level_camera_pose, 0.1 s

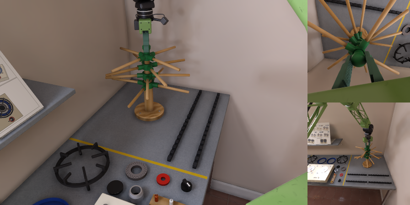R -40 361 975, 0 100 0, 1 0 -100, 34. Base. Camera 688, -1 54 84, 100 3 0
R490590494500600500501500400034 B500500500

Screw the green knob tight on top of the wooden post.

R490590494500600500499500400060
